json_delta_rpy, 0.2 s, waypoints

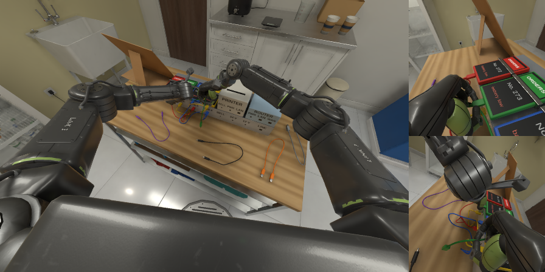R 571 66 140, -16 10 -98, 50 87 1, 0, tips 18 38 106, 19 51 108, 7 46 62, -10 44 55, -22 42 50. L 658 221 78, 47 -11 -88, -24 -97 -1, 0, tips 15 -36 105, 18 -58 109, 7 -45 62, -10 -42 56, -22 -42 51. Base. Head 7 57. Camera 94 11 603, 54 6 -84, 12 -99 0

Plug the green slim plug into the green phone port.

{"right": {"position": {"x": 0.0, "y": -0.5, "z": 0.2}, "thumb": {"thumb_x": 0.5, "thumb_y": 9.5, "thumb_z": -4.8}, "index": {"index_x": 2.2, "index_y": -9.4, "index_z": -5.9}, "middle": {"middle_x": 0.0, "middle_y": 0.1, "middle_z": -0.6}, "ring": {"ring_x": -0.1, "ring_y": 0.2, "ring_z": -0.4}, "little": {"little_x": 0.4, "little_y": 0.0, "little_z": 0.1}}, "left": {"position": {"x": -1.5, "y": -0.7, "z": -0.1}, "rotation": {"roll": 0.1, "pitch": -0.1, "yaw": -0.5}, "thumb": {"thumb_x": 5.4, "thumb_y": -19.1, "thumb_z": -12.0}, "index": {"index_x": 5.0, "index_y": 21.9, "index_z": -15.5}, "middle": {"middle_x": 0.0, "middle_y": 1.0, "middle_z": 0.7}, "ring": {"ring_x": -0.2, "ring_y": -0.2, "ring_z": -0.1}, "little": {"little_x": 0.6, "little_y": 0.5, "little_z": 0.2}}, "base": {"forward": -0.1, "left": 0.0, "turn_left": 0.0}}
